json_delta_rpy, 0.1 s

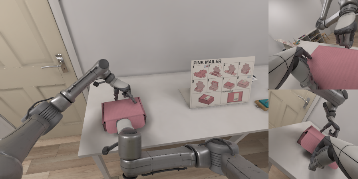R 447 113 46, 13 4 -99, 93 35 14, 0, tips 19 44 123, 20 58 124, 7 47 80, -11 43 71. L 640 135 81, -16 -18 -97, 10 97 -20, 74, tips 9 10 133, 16 -113 134, 7 -47 80, -11 -44 71. Base. Camera 139 13 643, 73 10 -67, 13 -99 0

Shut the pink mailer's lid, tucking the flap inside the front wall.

{"right": {"position": {"x": 3.4, "y": 2.4, "z": -2.7}, "rotation": {"roll": 1.2, "pitch": -2.7, "yaw": 0.0}, "thumb": {"thumb_x": 1.0, "thumb_y": 8.3, "thumb_z": -3.8}, "index": {"index_x": 1.3, "index_y": -8.8, "index_z": -4.9}, "middle": {"middle_x": 0.1, "middle_y": -0.1, "middle_z": -3.7}, "ring": {"ring_x": 0.0, "ring_y": 0.0, "ring_z": -1.0}}, "left": {"position": {"x": -0.5, "y": -1.0, "z": 0.5}, "rotation": {"roll": -0.3, "pitch": 0.1, "yaw": 0.5}}}
